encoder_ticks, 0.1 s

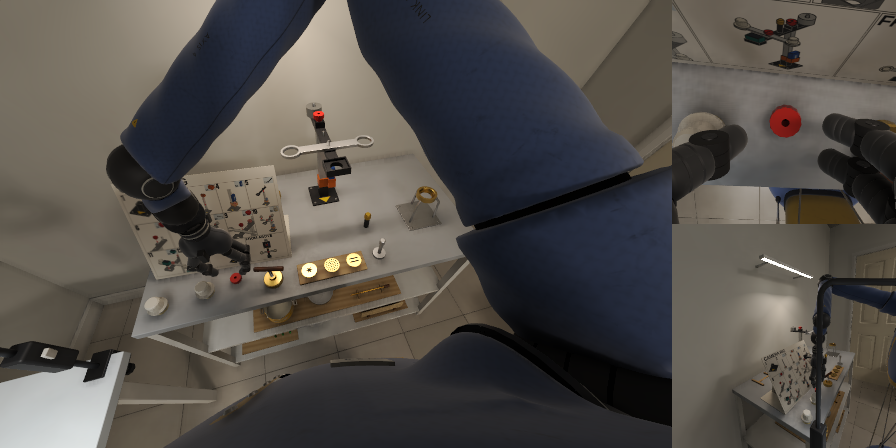R joints 116 -8 -116 116 -53 11 -59, 489 220 78, 0 0 -100, 2 -100 0, 57, tips 0 -40 176, 15 39 178, -15 39 178. Torso joints 631. Base. Camera 130 -18 660, 61 -14 -78, -22 -98 0
3364,1955,729,3366,1440,2171,1372,57,0,-40,176,15,39,178,-15,39,178,631,0,0,2048

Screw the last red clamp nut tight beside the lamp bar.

3350,1950,721,3362,1442,2158,1376,47,0,-35,176,15,34,178,-15,34,178,631,0,0,2048
